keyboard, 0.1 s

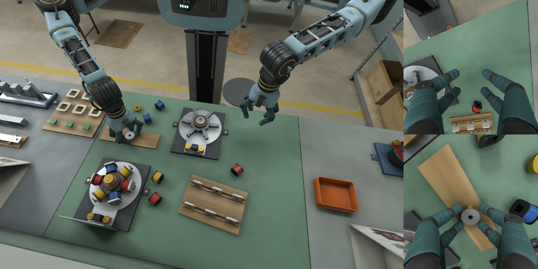R -264 623 386, 0 100 0, 65 0 76, 27, tips 18 -22 131, 19 22 131, -19 21 131, -19 -22 131. L 186 532 409, 0 100 1, 86 0 -52, 38, tips 19 27 131, 19 -27 131, -19 -27 131, -19 27 131. Base. Camera 647, 0 85 53, 100 0 0

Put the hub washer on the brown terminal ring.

R> x2 thumb 0 1 0 index 0 -3 0 middle 0 -2 0 ring 0 2 0
